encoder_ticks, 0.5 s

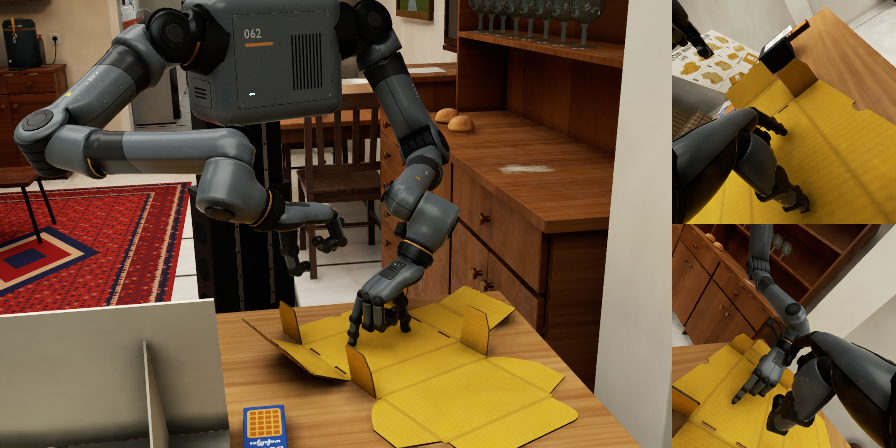R joints 17 59 -27 112 110 -60 -67, 468 -137 177, 4 36 -93, -1 93 36, 27, tips 18 15 108, 27 75 109, 6 44 75, -13 40 66. L joints 21 19 -45 91 56 -64 -48, 465 -26 17, 1 -2 -100, 1 100 -2, 62, tips 17 8 123, 28 -98 126, 6 -44 75, -13 -40 67. Torso joints 763. Base. Camera 1413 -721 589, -80 52 -30, 55 84 -3
2240,2724,1739,3319,3301,1368,1287,27,18,15,108,27,75,109,6,44,75,-13,40,66,2290,2267,1540,3080,2680,1318,1498,62,17,8,123,28,-98,126,6,-44,75,-13,-40,67,763,0,0,2048

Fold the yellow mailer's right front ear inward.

2008,2844,1665,3566,2920,1642,1345,17,17,22,107,26,67,109,6,44,75,-13,40,67,2290,2266,1535,3066,2672,1322,1495,48,18,5,123,27,-87,128,6,-44,75,-13,-40,67,762,0,0,2048
